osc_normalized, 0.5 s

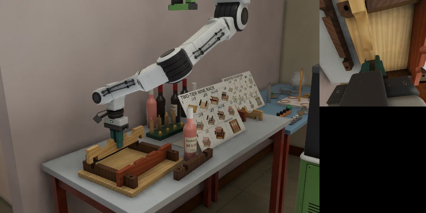R 638 359 97, 0 0 -100, -99 -10 0, 18. Base. Camera -359 1172 619, 65 -71 -27, -74 -67 -3

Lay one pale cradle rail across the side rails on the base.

[0.001, 0.001, -0.071, 0.012, -0.007, 0.000, 1.00, 0.000, 0.000, 0.000]
